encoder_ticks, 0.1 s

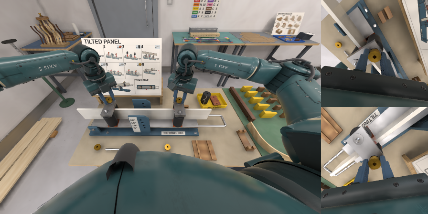R joints 81 49 -80 109 -95 95 98, 435 -202 182, 0 0 -100, 62 79 0, 28. L joints 96 28 -101 82 -83 82 -98, 524 126 180, 0 0 -100, 48 -88 0, 28. Torso joints 422. Base. Head -15 49. Camera 104 -20 547, 64 -17 -75, -26 -97 0
2968,2603,1139,3290,969,3129,3161,28,3144,2362,896,2985,1101,2986,938,28,422,0,0,2048,1878,2603

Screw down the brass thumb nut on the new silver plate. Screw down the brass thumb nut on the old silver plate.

2954,2602,1154,3289,962,3131,3494,18,3134,2366,911,2989,1084,2993,605,18,422,0,0,2048,1879,2602
